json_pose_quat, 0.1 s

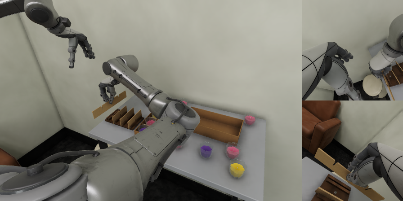R 671 76 899, 2 8 -100, 16 98 9, 0, tips 17 43 134, 26 58 135, 7 56 135, -11 44 67. L 631 135 1114, 0 0 -100, -100 0 0, 104, tips 9 10 133, 25 -112 135, 6 -113 135, -11 -113 131. Base. Camera 46 -390 1339, 80 31 -52, 33 -94 -6
{"right": {"position": [0.671, 0.076, 0.899], "rotation": [0.005, 0.078, 0.996, 0.043], "gripper": 0.000, "thumb": [0.017, 0.043, 0.134], "index": [0.026, 0.058, 0.135], "middle": [0.007, 0.056, 0.135], "ring": [-0.011, 0.044, 0.067]}, "left": {"position": [0.631, 0.135, 1.114], "rotation": [0.001, 0.707, -0.707, -0.001], "gripper": 0.104, "thumb": [0.009, 0.010, 0.133], "index": [0.025, -0.112, 0.135], "middle": [0.006, -0.113, 0.135], "ring": [-0.011, -0.113, 0.131]}, "base": [0.000, 0.000, 0.000]}

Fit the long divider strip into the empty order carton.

{"right": {"position": [0.671, 0.076, 0.904], "rotation": [0.004, 0.079, 0.996, 0.043], "thumb": [0.019, 0.062, 0.127], "index": [0.024, 0.049, 0.131], "middle": [0.006, 0.047, 0.131], "ring": [-0.011, 0.045, 0.064]}, "left": {"rotation": [0.000, 0.707, -0.707, -0.001]}}
